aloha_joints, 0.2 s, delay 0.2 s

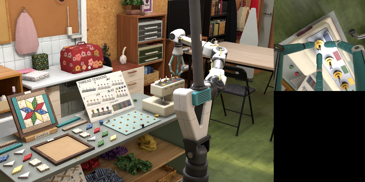R joints 135 62 -113 75 103 -103 -110, 596 -568 1029, 0 0 -100, -51 86 0, 27, tips 0 -20 199, 17 10 200, -17 10 200. Torso joints 239. Base. Camera -893 1388 1717, 66 -68 -32, -71 -70 1
[2.348, 1.087, -1.978, 1.307, 1.796, -1.799, -1.919, 0.16, 0.000, -0.020, 0.199, 0.017, 0.010, 0.200, -0.017, 0.010, 0.200, 0.239, 0.000, 0.000, 0.000]

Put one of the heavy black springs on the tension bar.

[2.384, 0.970, -1.982, 1.324, 1.879, -1.807, -1.791, 0.16, 0.000, -0.020, 0.199, 0.017, 0.010, 0.200, -0.018, 0.010, 0.200, 0.238, 0.000, 0.000, 0.000]
